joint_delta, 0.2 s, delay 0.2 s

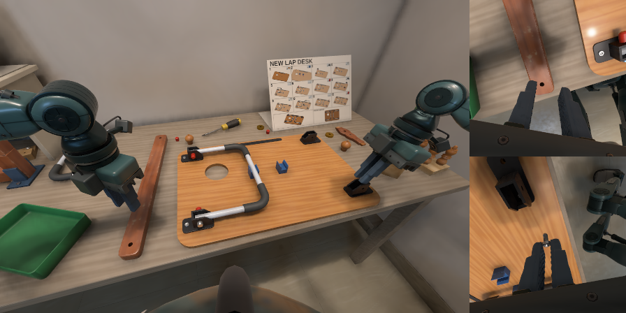R joints 82 70 -76 98 106 -91 112, 437 -325 115, -5 31 -95, -99 -13 1, 9. L joints 113 61 -105 128 103 -88 -133, 345 226 133, -1 -1 -100, -32 -95 1, 28. Torso joints 254. Base. Head 0 40. Camera 114 0 451, 77 0 -64, 0 -100 0

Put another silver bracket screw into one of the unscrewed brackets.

R412521516283655496247491 L500499500500500500500500 B500500500
